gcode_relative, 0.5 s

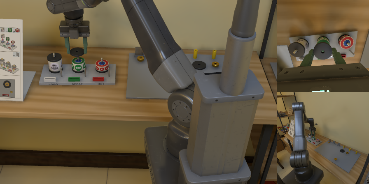R 567 339 106, 0 0 -100, -12 -99 0, 56. Base. Camera -807 298 975, 77 -12 -62, -14 -99 1

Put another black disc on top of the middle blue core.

G91 G1 X-0.5 Y-1.6 Z-14.9 A-0.1 B-0.4 C0.0 S45.6
